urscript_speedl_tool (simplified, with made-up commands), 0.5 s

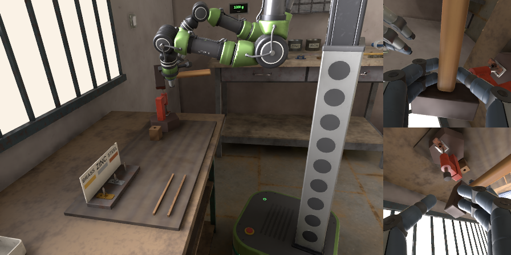R -94 205 1180, -37 82 -44, 68 -8 -73, 29, tips 0 -24 146, 12 23 146, -12 23 147. L -102 253 1087, -7 45 89, 7 89 -44, 19, tips 0 19 144, 12 -17 146, -12 -17 145. Base. Camera 1300, -2 42 91, 100 6 0

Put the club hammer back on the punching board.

right: speedl(in_tool([-0.036, 0.009, 0.144, 0.34, 0.22, 0.40]), a=5)
right: rq_move(195)
right: set_thumb([0.000, 0.000, 0.000])
right: set_index([0.000, 0.000, 0.000])
right: set_middle([0.000, 0.000, 0.000])
left: speedl(in_tool([0.050, 0.080, -0.038, -0.37, 0.50, 0.33]), a=5)
left: rq_move(246)
left: set_thumb([0.000, 0.000, 0.000])
left: set_index([0.000, 0.000, 0.000])
left: set_middle([0.000, 0.000, 0.000])
set_base([0.000, 0.000, 0.000])
